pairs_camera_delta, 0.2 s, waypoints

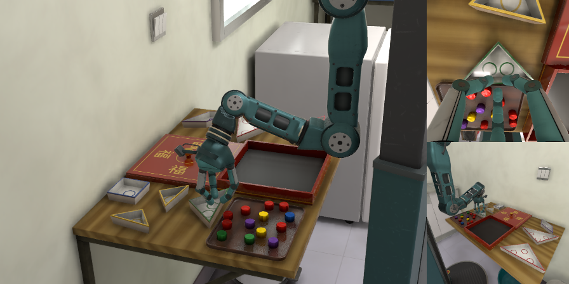R 7 139 1495, 4 90 44, 74 -32 59, 19, tips 0 -18 153, 16 9 153, -15 9 152. Base. Camera 820, -4 -90 -43

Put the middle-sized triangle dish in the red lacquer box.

position x=+3 y=+17 z=+10 rotation rx=+0.0 ry=+0.1 rz=+0.0 grip=+1 thumb thumb_x=+0 thumb_y=+0 thumb_z=+0 index index_x=+0 index_y=+0 index_z=+0 middle middle_x=+0 middle_y=+0 middle_z=+0 | base forward=+1 left=+0 turn_left=+0.0
